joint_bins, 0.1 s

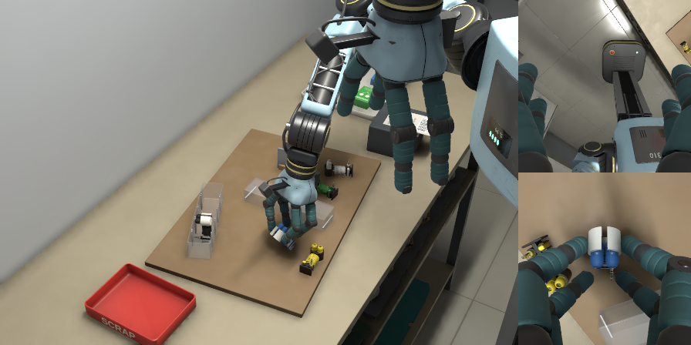R joints 55 78 -90 124 55 -56 126, 376 -291 67, 20 6 -98, 32 -95 1, 25, tips 19 -21 132, 19 21 132, -19 18 131, -19 -19 131. L joints 156 10 -147 47 -23 115 -72, 461 196 635, 0 0 -100, 0 -100 0, 112, tips 19 66 131, 19 -66 131, -19 -66 131, -19 66 131. Torso joints 778. Base. Camera 766 705 1040, -25 -75 -61, -95 32 0

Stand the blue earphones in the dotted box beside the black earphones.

131 123 130 125 141 113 122 50 128 128 128 128 128 128 128 128 128 128 128 128 128 128 128 128 128 128 128 255 128 128 128 128 128 128 128 128 128 128 128 128 128 128 128 128
